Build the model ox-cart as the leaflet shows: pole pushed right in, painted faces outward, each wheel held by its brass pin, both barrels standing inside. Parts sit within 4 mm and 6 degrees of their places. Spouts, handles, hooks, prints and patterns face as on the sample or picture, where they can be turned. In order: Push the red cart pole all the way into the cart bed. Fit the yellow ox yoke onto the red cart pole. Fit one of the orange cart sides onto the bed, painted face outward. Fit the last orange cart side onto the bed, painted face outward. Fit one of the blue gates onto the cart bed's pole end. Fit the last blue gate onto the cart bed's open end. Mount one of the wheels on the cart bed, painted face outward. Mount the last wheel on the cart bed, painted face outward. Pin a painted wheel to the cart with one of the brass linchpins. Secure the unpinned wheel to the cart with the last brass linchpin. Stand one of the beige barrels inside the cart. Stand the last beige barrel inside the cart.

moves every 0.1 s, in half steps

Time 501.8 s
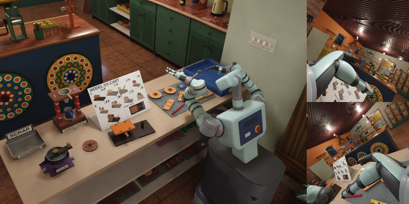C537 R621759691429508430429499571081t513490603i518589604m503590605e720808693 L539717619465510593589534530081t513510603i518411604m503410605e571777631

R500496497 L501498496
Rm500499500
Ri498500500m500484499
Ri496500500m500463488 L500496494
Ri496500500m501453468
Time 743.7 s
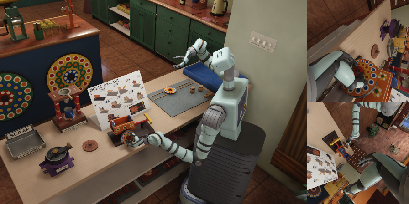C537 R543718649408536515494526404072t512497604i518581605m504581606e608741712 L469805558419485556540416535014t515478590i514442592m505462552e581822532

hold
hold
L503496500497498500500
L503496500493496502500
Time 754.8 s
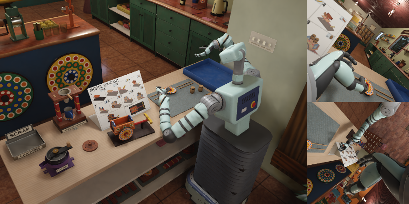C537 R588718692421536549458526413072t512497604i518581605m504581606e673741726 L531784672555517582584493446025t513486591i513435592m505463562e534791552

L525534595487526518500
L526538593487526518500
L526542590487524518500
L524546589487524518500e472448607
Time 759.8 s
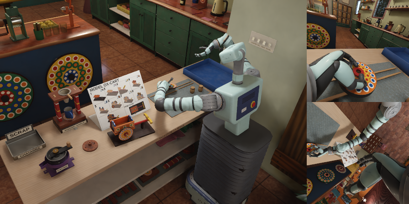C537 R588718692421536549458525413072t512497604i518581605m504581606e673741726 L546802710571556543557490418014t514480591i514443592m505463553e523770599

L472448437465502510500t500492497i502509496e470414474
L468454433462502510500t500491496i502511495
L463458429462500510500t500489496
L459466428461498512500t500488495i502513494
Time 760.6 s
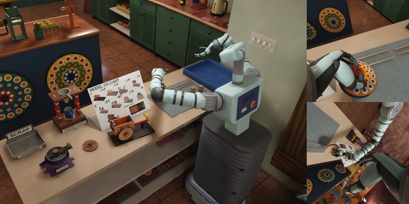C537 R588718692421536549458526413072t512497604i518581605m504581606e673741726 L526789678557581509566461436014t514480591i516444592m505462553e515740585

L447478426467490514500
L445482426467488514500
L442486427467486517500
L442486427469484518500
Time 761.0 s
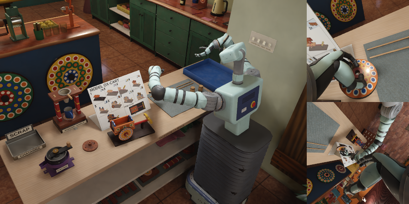C537 R588718692421536549458526413072t512497604i518581605m504581606e673741726 L513786661547588494577456454014t514479591i516445592m505462553e516732578

L439488427470482519500
L436492427473480519500
L436494427473480519500
L433496427473478519500
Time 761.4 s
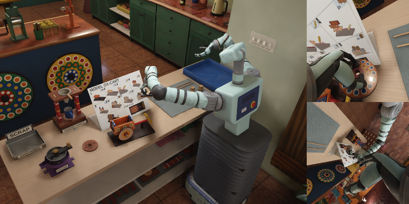C537 R588718692421536549458526413072t512497604i518581605m504581606e673741726 L500785647537591484587459473013t514479592i516445592m505462553e517728573

L432496429476476519500
L429500429479476519500t502487494i500512494
L428504428480474520500
L425506428480474520500
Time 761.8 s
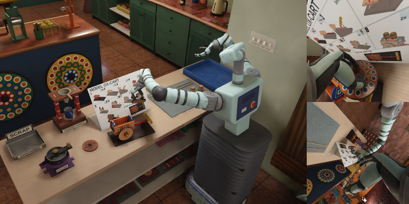C537 R588718692421536549458526413072t512497604i518581605m504581606e673741726 L481786629527593475596472499014t515479592i514445592m505462553e517727570

L423508429482472518500
L422512431483472520500
L422516431484472518500
L422520434486472517500
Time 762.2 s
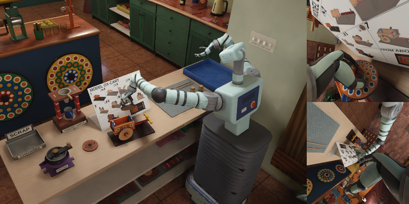C537 R588718692421536549458526413072t512497604i518581605m504581606e673741726 L463789614521593469596485523014t515479592i514445592m505462553e517730570

L423528437487472518500e493522533
L426536439489472517500e493534539
L442540451491476513500e493542539
L462548462494480510500
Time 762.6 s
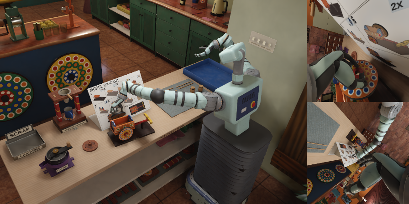C537 R588718692421536549458526413072t512497604i518581605m504581606e673741726 L448798602519592466590497543014t515479592i514445592m505462553e515736576

L483546477496488507500
L500540487
L508526494t500489494i502510495
L505514497t500493496i501506497
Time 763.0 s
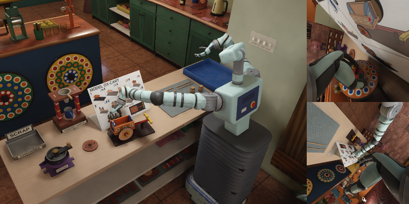C537 R588718692421536549458526413072t512497604i518581605m504581606e673741726 L447806600518592466589500546014t515479592i514445592m505462553e515741578

L504504498t500494497i501505498
Lt499494497
hold
hold
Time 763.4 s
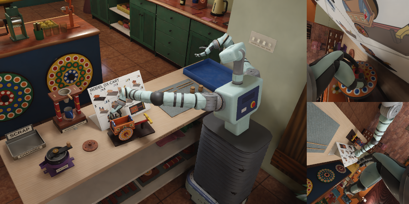C537 R588718692421536549458526413072t512497604i518581605m504581606e673741726 L447807600518592466589500546013t515479591i514444592m505462553e515742578

hold
hold
L506496500
hold
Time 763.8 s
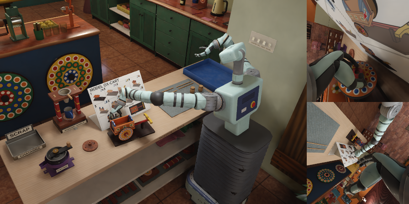C537 R588718692421536549458526413072t512497604i518581605m504581606e673741726 L447807600518592466589500546013t515479591i514444592m505462553e515742578

hold
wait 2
L504496498
L505496497
L507496495
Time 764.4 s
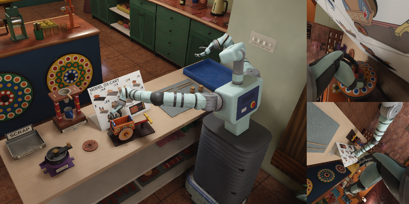C537 R588718692421536549458526413072t512497604i518581605m504581606e673741726 L448807599518592466589500546013t515479591i514444593m505462553e515742578

hold
L505496497
L505498497
hold
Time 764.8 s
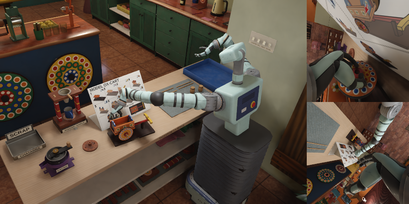C537 R588718692421536549458526413072t512497604i518581605m504581606e673741726 L448807599518592466589500546013t514479591i514444593m505462553e515741577

L504498498
L504498498
L503498497
L504498495
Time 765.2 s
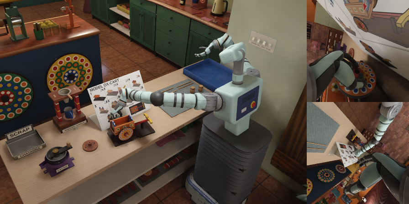C537 R588718692421536549458526413072t512497604i518581605m504581606e673741726 L448808598518592466589500546012t514478590i515445592m505462553e515742577

L504498498t500495498i501507497
Lt500495499i501507497
Lt500496499i501505498
Lt500496499i501504498
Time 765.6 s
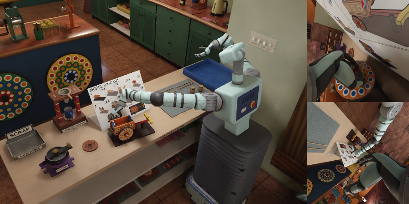C537 R588718692421536549458526413072t512497604i518581605m504581606e673741726 L448809598518592466589500546005t515474589i515450590m505462553e515742576

Lt500496498i501504498
Lt500496498i500504498
Lt500495498i500504498
Lt500495498
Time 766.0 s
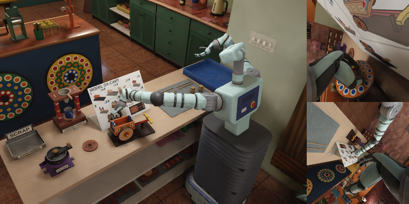C537 R588718692421536549458526413072t512497604i518581605m504581606e673741726 L448808598518592466589500546000t515470588i516455588m505462553e515742576

Lt501491497i501507498
hold
Lt501493499i501506499
Lt499502503i499497504m500501508
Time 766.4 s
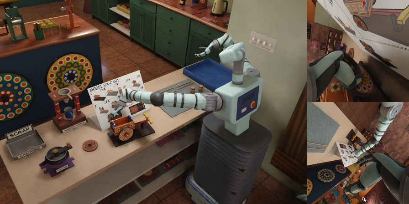C537 R588718692421536549458526413072t512497604i518581605m504581606e673741726 L448808598518592466589500546000t515466588i516457588m505462553e515742576

Lt499498503i499501503m500501510
Li500501502
Lt500496501m500500504
Lt501497498i501503498m500500499
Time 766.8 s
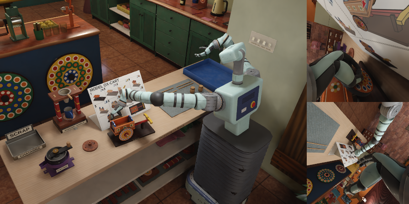C537 R588718692421536549458526413072t512497604i518581605m504581606e673741726 L448808598518592466589500546000t514466591i516456592m505463562e515742576

Lt501497498m500500497
Lt500499498i500502498m500500498
Lt500504500i499496500m500500501
Lt500509500i499490500
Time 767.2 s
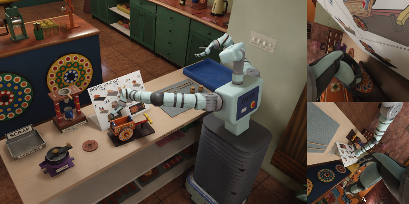C537 R588718692421536549458526413072t512497604i518581605m504581606e673741726 L448808598518592466589500546000t514466590i516456591m505463560e515742576

Lt500510501i498489500m500500502
Li499492500
Lt500504500
hold
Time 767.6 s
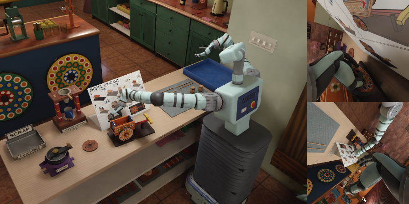C537 R588718692421536549458526413072t512497604i518581605m504581606e673741726 L448808598518592466589500546009t514476591i515445591m505463562e515742576

hold
L504494498
L504490495
L505488494
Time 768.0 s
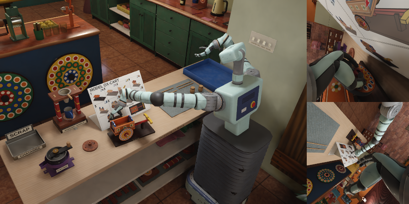C537 R588718692421536549458526413072t512497604i518581605m504581606e673741726 L448808598518592466589500546010t514476591i515445591m505463562e515741576

L505490494
L505492494
L507494495
L508494494
